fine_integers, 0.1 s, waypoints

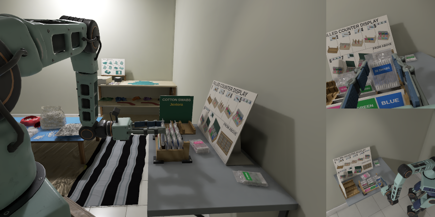R 532 105 138, 66 -75 4, -75 -66 0, 56. Base. Camera 43 -283 400, 76 58 -28, 61 -79 3
53204,10467,13753,16850,-7570,17486,5638,0,0,0

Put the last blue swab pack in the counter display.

53451,10085,11562,16853,-7635,17548,5447,9,22,0
